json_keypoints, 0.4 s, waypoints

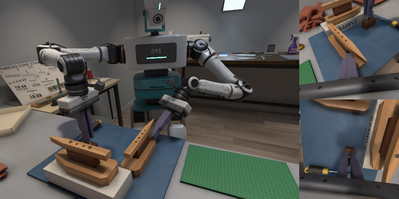R 490 -274 90, 0 -1 -100, 91 -42 0, 9. L 454 -36 58, 47 -63 -62, -80 -59 0, 0. Camera 982 -40 422, -92 -1 -38, 1 100 -6
{"right": {"points": [490.2, -272.6, 210.0, 476.8, -267.5, 89.9, 503.1, -279.6, 90.0]}, "left": {"points": [398.1, 40.3, 132.0, 446.2, -41.7, 58.0, 462.3, -29.8, 58.0]}}

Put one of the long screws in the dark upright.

{"right": {"points": [490.1, -272.7, 216.5, 480.9, -269.4, 96.4, 499.1, -277.8, 96.5]}, "left": {"points": [398.1, 40.2, 128.4, 446.2, -41.7, 54.4, 462.3, -29.8, 54.4]}}
